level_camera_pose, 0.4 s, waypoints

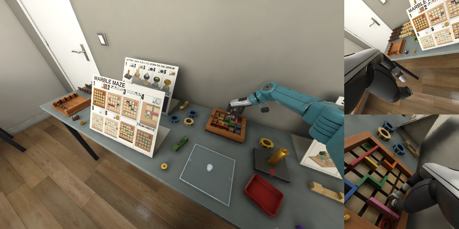R 353 460 517, -2 100 3, -85 -3 53, 0, tips 15 36 125, 16 57 126, 6 44 70. L -480 173 88, 0 100 0, 24 0 -97, 6, tips 15 -31 124, 16 -62 125, 6 -44 74. Base. Head -14 41. Camera 500, 0 66 75, 100 0 0
R588615379498600503415497553000t500500500i500500500m500500500 L380543272500600500524500403006t500500500i500500500m500500500 B500500500 E500500

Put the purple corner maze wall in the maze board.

R587606377498600503415497553007t500495500i499505500m500500502 L380543272500600500524500403007t500501500i500500499
